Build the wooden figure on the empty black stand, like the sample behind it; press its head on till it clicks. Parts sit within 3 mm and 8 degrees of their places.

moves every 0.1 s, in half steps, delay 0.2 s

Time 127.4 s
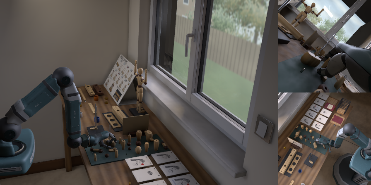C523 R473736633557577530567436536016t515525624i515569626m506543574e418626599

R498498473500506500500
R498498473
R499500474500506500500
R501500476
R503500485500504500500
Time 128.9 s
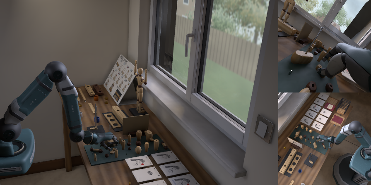C523 R475734626536588530588457521016t515525624i515569626m506543574e412617592

R513490500509522545500
R511490501506520539500
R508492501503516531500
R504496499501510517500
R502500499501504507500
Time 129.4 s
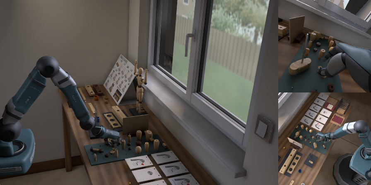C523 R476732627506594534600493502016t515525624i515569626m506543574e405610588

hold
hold
hold
R499500498
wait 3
R500516500
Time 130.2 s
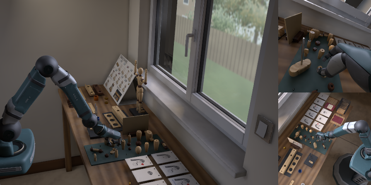C523 R476732626502594534600499499016t515525624i515569626m506543574e404609587

R499532498
R500538500
R500534500
R500520500
hold
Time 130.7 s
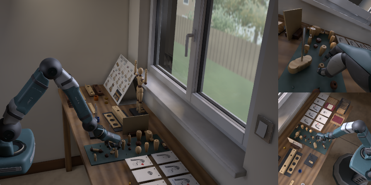C523 R476738626502594534600499499016t515525624i515569626m506543574e408612589

hold
Rt500504500i500494500
R500498500
Rt500504500i500494500
Rt500504500i501494500
Rt500504500i501494500
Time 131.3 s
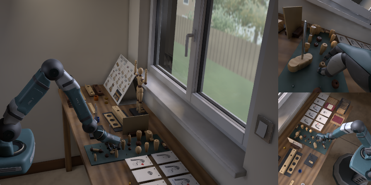C523 R476739626502594534600499499014t515526624i515567626m506543574e409613589

Rt500501500i500498499
Rt500503499i500495498
Rt500507498i501492497m500500497
Rt500508498i501492498
Rt500509498i501492498
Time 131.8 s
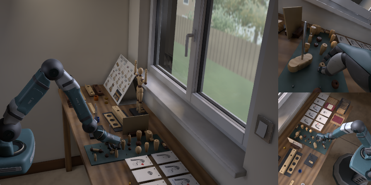C523 R476739626502594534600499499008t515529624i515561625m506543574e409613589

Rm501500497
Rt501509498m501500497
Ri502491498m500500497
Rm500500497
Ri501491497m500500497
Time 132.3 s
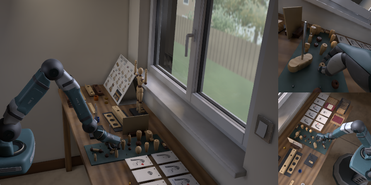C523 R476739626502594534600499499007t515530624i516560625m507543570e409613589

R493488504500498500500m500500497
R482464513500496500500
R462442524500492500500m500500497
R444432536500486500500
R433430545500484500500
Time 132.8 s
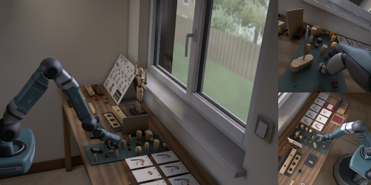C523 R475736628501594534600498500007t515530624i516560625m507544566e406611589

R430430548500482500500m500501499
R430430550500482500500
R433430554500482500500
R436430558501480502500
R442428564500480503500
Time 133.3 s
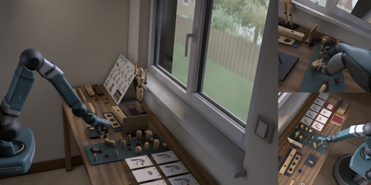C523 R459718638497594534599498514007t515530624i516560625m507544563e387600585

R452426571501480502500
R466426578501482502500
R484432587501484502500
R503436591500486500500
R512454583500488500500
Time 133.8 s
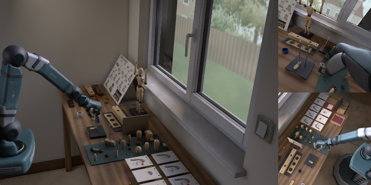C523 R446699654491594533595498530007t515530624i516560625m507544563e373596579

R513478565
R509494542501496502500
hold
R499500506
R497500500502500499500
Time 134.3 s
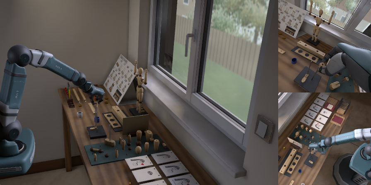C523 R448690672488594532592499538007t515530624i516560625m507544563e376598585

hold
R500500500
R500502500
R502508499
R502510499
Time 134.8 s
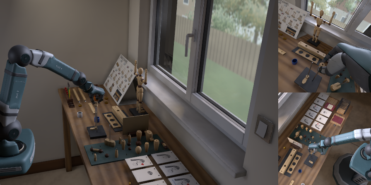C523 R448690672488594532592498539007t515530624i516560625m507544563e376598585

R502512499
R500512500
R500510500
R500510500
hold
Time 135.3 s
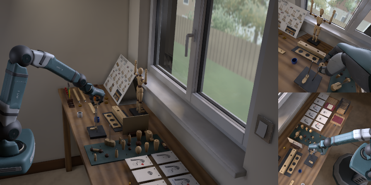C523 R448692672488594532592498539007t515530624i516560625m507544563e377598586

hold
hold
R500526500
R500554500t501510497i501493498
R500576500
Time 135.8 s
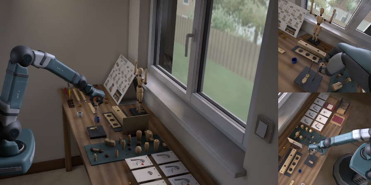C523 R448694672488594532592498539007t515530624i516560625m507544563e378598587

R500584500
R500590500
R500590500
R500592500
R502590499
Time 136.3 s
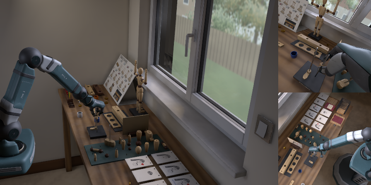C523 R448712672488594532592498539007t515530624i515561626m507544563e386603595

R502582499
R502568499
R500540500
hold
hold
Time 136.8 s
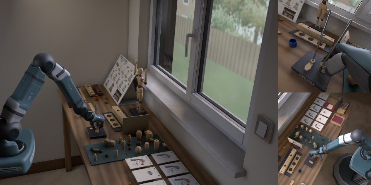C523 R448734672488594532592498539007t515531624i515561626m507544563e396612606

hold
hold
hold
hold
R503498500
hold
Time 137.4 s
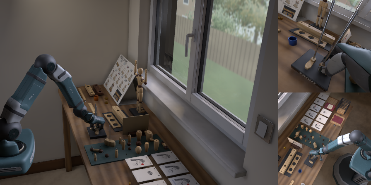C523 R448736672488594532592498539007t515531624i515561626m507544563e397613607

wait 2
R500500500t501504499i501496499
Rt499500500i500501500
Rt500498500i500502500
Rt500496500i499504500
Rt500494500i499508500m500500502
Rm500497504
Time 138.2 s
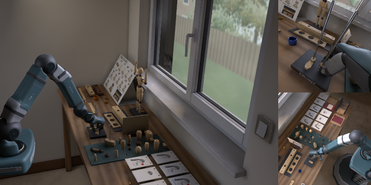C523 R448736672488594532592498539009t515529624i516561626m507544563e397613607

Rt500499500i500504500m500499507
Rm500500504
Rm499502505
Rm499501504
Rm500501503
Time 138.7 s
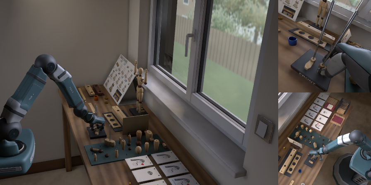C523 R448736672488594532592498539017t515524624i515569626m507543569e397613607

Rm500500502
Rm500500502
R501498492497502503500
R502498477494504505500
R504498468491504508500m500500501
R505498465491504508500
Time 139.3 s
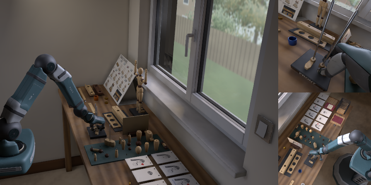C523 R448736672488594532592499538016t515525624i515569626m506544573e397613607

R504500473492504506500
hold
hold
hold
R491500495
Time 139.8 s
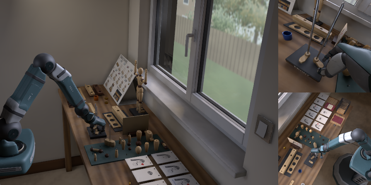C523 R448736665483595526593507535016t515525624i515569626m506544574e397611604

R482500491500498500500
R478500489
R478500492500498500500
R475500495500496500500
R476500499500496500500
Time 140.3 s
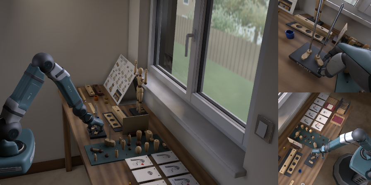C523 R445736663483595526593506536016t515525624i515569626m506544574e395610603

R477500504500496500500
R478500505500496500500
R484500506500496500500
hold
hold
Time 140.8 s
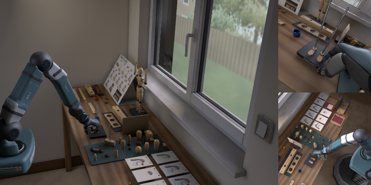C523 R439736664483595525592506539016t515525624i515569626m506544574e393609603

hold
R526480507496496495500t500497501i500502500
R553460513494490490500
R577446517490484482500t500498500
R587442514489480478500
